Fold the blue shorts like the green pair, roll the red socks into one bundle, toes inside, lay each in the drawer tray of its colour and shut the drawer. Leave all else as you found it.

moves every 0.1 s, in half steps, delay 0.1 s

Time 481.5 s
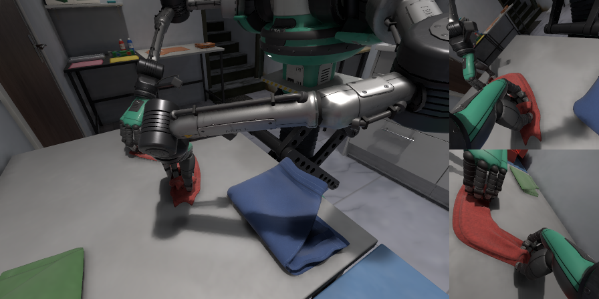C535 R437584378500600500459500409042t515518625i521574625m504576625r487576622l471578610e455496475 L474583337500600500518500402040t515482624i521429625m504426625r486425622l472424611e555519303

Rt500500499i499510499 L502504493i500487498m500490499
Rt500502500m500503500r500501500 L502502493i500492499m500494500
Ri500501500m500500501 L502502493t500499500i500497500m500497501l500499500
Ri501499500m499498501 L502502493i500500502m500500502
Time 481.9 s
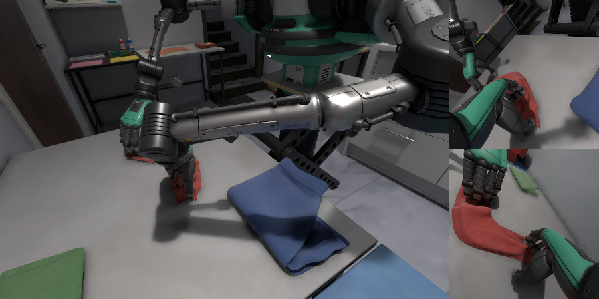C535 R437584379500600500459500409056t515514624i520585624m505584624r487579622l473581609e455496475 L474583336500600500518500402056t515485625i521414623m504416623r488421621l472419609e556519303

Ri501497501m499498501 L502502493i500503502m500502502
Ri501497501m499497501 L502502493i500505501m500504501
Ri500496501m500496501 L501504491i500506501m500505501
Ri500496501m500496501 L501504491i500506501m500505501
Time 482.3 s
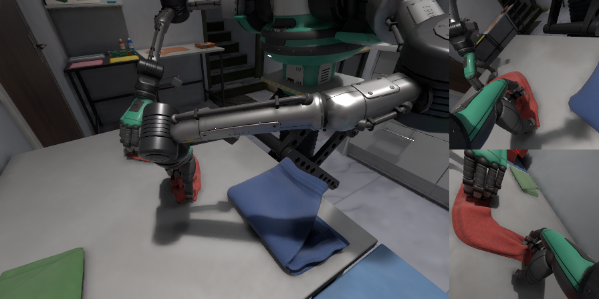C535 R437584379500600500459500409053t515515624i521583625m504582625r487579622l473581609e455496475 L475583334500600500518500402054t515485624i521416625m504416625r488421621l472419609e556518303

Ri500496501m500496501 L501504491m500505501
Li500504500m500505500
Ri500497500m500497500 Li500504500
Lm500503500
